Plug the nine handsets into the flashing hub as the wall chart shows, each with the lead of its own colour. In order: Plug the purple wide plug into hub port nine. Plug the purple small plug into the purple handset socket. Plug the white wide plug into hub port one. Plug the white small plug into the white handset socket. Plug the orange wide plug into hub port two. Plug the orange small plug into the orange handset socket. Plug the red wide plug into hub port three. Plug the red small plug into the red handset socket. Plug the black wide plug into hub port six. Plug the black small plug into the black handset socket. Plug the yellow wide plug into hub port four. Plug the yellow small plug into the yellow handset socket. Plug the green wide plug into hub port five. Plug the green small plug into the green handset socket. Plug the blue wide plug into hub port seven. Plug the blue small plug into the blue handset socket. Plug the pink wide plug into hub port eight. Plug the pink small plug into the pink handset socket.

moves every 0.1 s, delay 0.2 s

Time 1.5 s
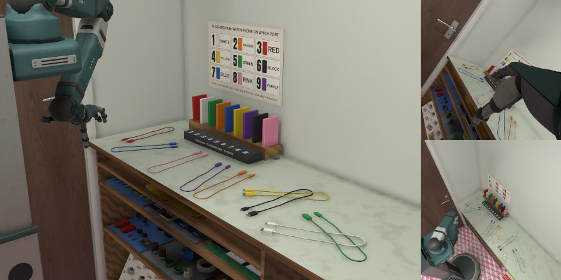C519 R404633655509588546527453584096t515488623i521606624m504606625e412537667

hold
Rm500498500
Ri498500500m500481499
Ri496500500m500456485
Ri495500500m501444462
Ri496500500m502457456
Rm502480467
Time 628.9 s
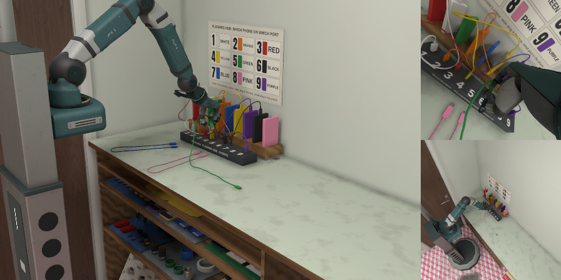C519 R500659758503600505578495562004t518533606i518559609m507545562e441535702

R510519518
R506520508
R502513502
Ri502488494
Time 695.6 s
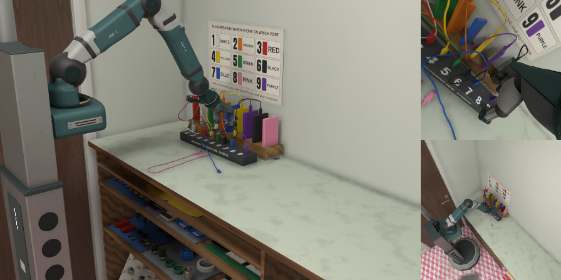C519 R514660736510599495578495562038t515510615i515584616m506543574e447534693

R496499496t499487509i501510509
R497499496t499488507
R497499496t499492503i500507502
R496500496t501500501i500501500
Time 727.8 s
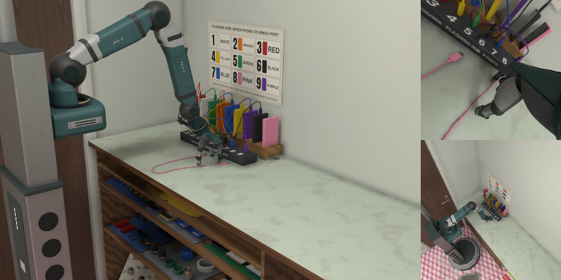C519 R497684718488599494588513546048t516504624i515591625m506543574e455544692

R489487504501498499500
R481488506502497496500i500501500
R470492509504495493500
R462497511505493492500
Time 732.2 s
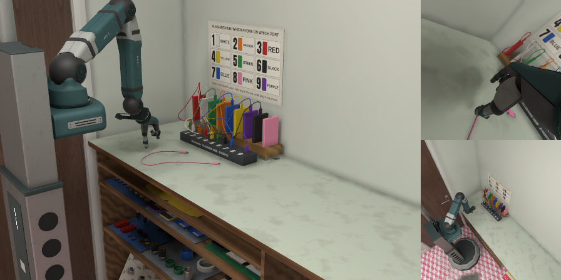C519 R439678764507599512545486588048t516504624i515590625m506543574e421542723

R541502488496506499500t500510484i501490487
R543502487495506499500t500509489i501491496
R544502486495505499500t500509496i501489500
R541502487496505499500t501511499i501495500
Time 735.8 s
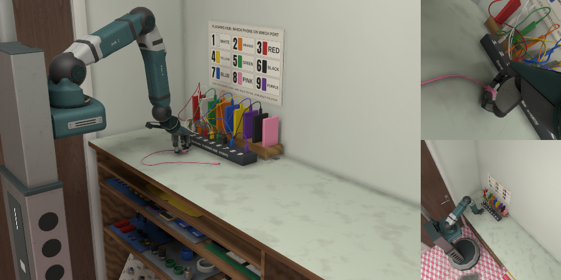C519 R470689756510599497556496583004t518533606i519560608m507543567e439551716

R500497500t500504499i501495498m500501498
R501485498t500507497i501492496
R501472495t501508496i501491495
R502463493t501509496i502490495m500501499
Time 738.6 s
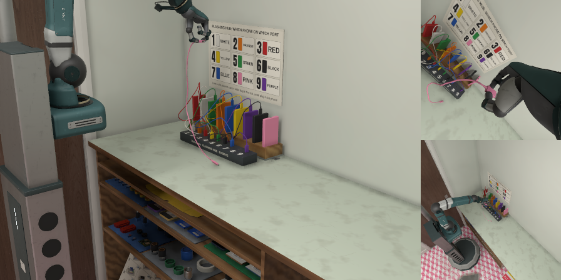C519 R493568711515598489577496564004t518533606i518560608m507545563e388498657

R526473469499508500500
R529481467499508499500
R530487465499508499500
R531492464499508499500
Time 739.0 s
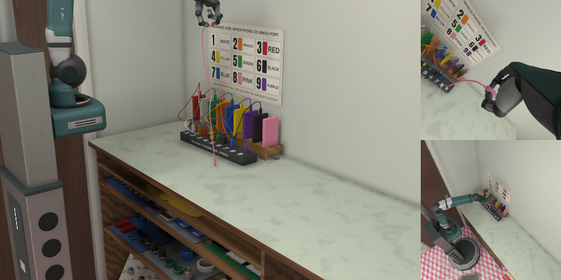C519 R502555699513598486583496555004t518533606i518560608m507545563e390498657

R531496465499508499500
R531497465499508500500
R530497465499507500500
R529498466499506499500
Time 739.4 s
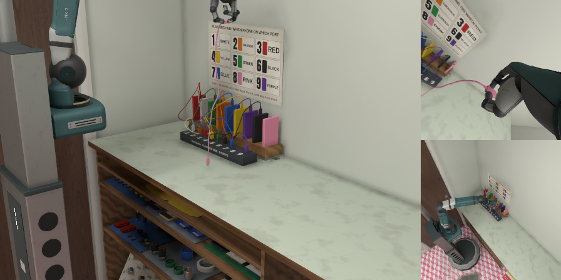C519 R515551685512598483589497545004t518533606i518560608m507545563e397498659

R528498468499506499500
R524498472499505499500
R518499478499504499500t499509496
R510499488
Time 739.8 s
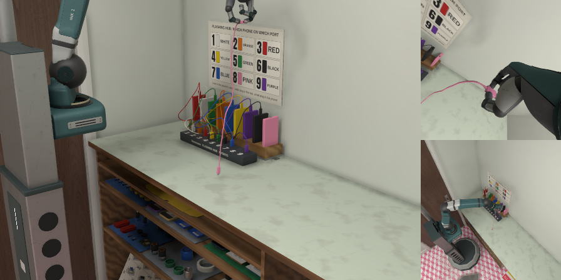C519 R528550672510598481593497536004t518533606i518560608m507545563e407500659

R503499495
hold
hold
hold
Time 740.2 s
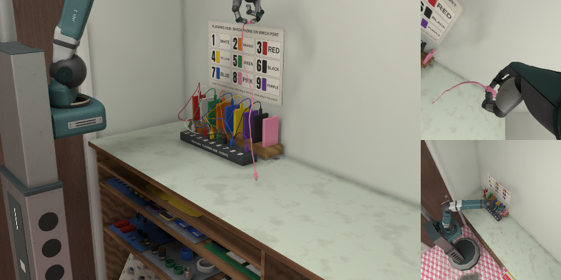C519 R531550668510598480594497534004t517533606i518560608m507545563e412501658

hold
hold
hold
hold
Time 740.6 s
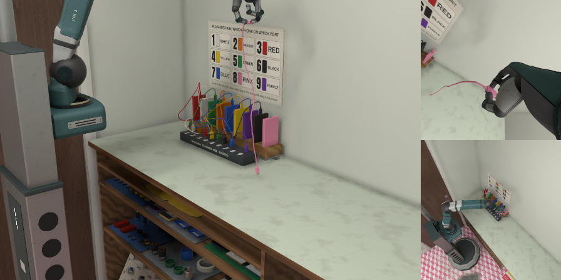C519 R531550668511597480594497534004t517533606i518560608m507545563e411501658

hold
hold
hold
hold
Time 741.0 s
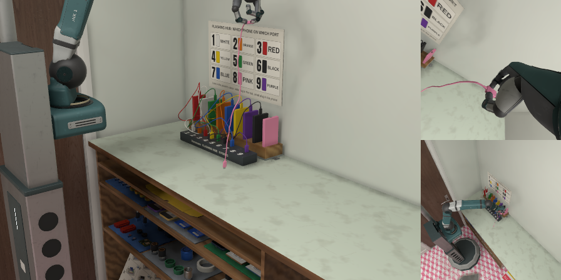C519 R531550668511597480594497534004t517533606i518560608m507545563e411501658

hold
hold
hold
hold
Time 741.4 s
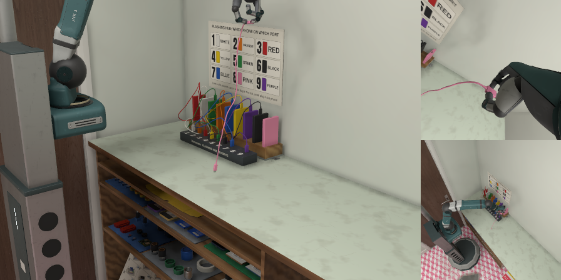C519 R531550668511597480594497534004t517533606i518560608m507545563e411501658

hold
hold
hold
hold
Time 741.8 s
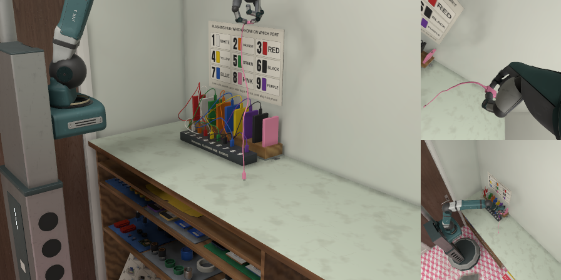C519 R531550668511597480594497534004t517533606i518560608m507545563e411501658

hold
hold
hold
hold
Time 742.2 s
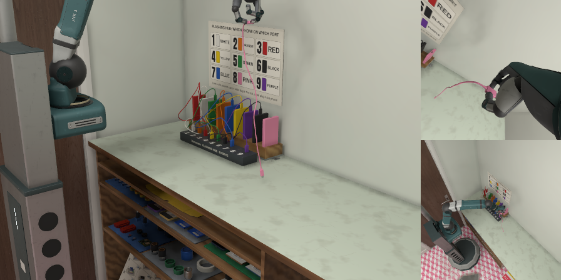C519 R531550668511597480594497534004t517533606i518560608m507545563e411501658

hold
hold
hold
hold
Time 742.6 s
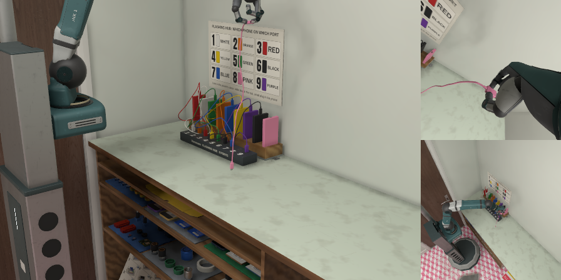C519 R531550668511597480594497534004t517533606i518560608m507545563e411501658

hold
hold
hold
hold
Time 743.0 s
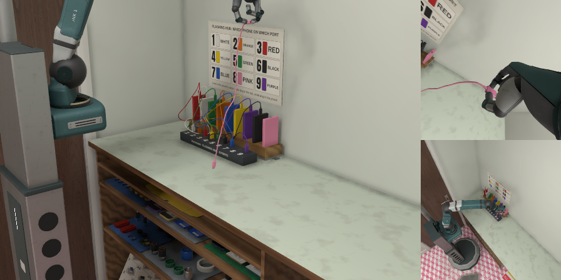C519 R531550668511597480594497534004t517533606i518560608m507545563e411501658

hold
hold
hold
hold
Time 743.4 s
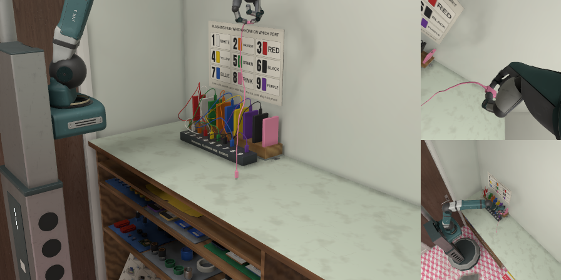C519 R531550668511597480594497534004t517533606i518560608m507545563e411501658

hold
hold
hold
hold
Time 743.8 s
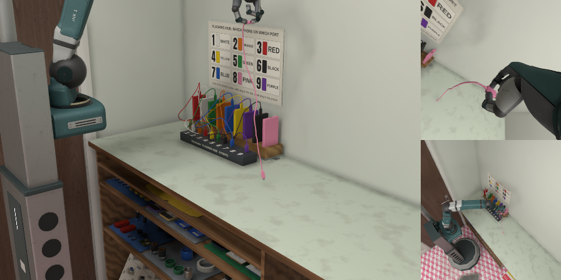C519 R531550668511597480594497534004t517533606i518560608m507545563e411501658

hold
hold
Ri502489493
hold
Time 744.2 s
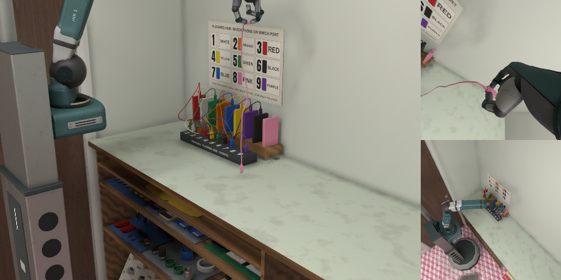C519 R531550668511597480594497534004t517533606i518560608m507545563e411501658

hold
hold
hold
hold
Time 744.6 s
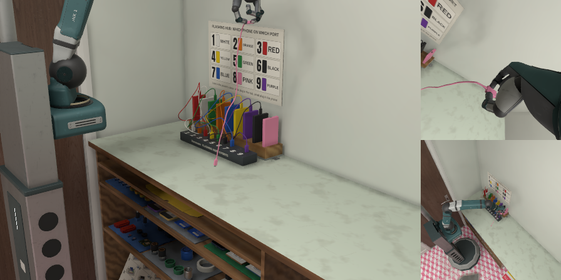C519 R531550668511597480594497534004t517533606i518560608m507545563e411501658

hold
hold
hold
hold
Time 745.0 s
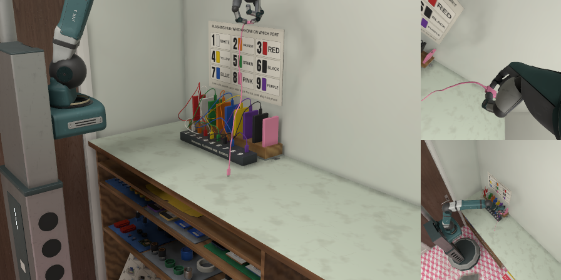C519 R531550668511597480594497534004t517533606i518560608m507545563e411501658

hold
hold
hold
hold
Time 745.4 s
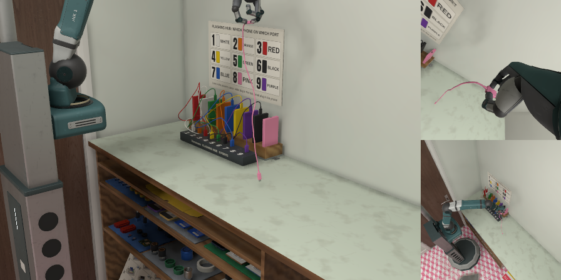C519 R531550668511597480594497534004t517533606i518560608m507545563e411501658

hold
hold
hold
hold
